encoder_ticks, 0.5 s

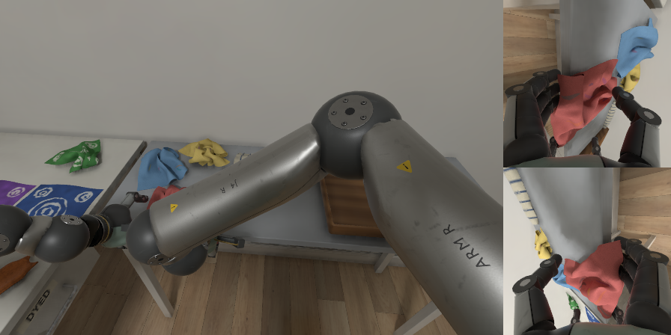R joints 104 -20 -113 97 -80 -33 34, 507 152 28, 72 6 -69, -70 6 -72, 80, tips 0 -49 145, 23 48 147, 0 48 147, -23 48 147. L joints 99 87 -118 137 -32 -39 -62, 507 327 33, 72 -7 -69, 70 6 72, 79, tips 0 49 145, 23 -47 147, 0 -48 147, -23 -47 147. Torso joints 616. Base. Camera 138 11 551, 75 7 -65, 9 -100 0
3231,1816,757,3156,1141,1673,2435,80,0,-49,145,23,48,147,0,48,147,-23,48,147,3173,3043,704,3602,1682,1604,1344,79,0,49,145,23,-47,147,0,-48,147,-23,-47,147,616,0,0,2048

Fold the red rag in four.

3257,1807,747,3166,1154,1695,2450,80,0,-50,145,23,48,147,0,48,147,-23,48,147,3180,3045,710,3607,1664,1606,1356,80,0,50,145,23,-48,147,0,-48,147,-23,-48,147,616,0,0,2048
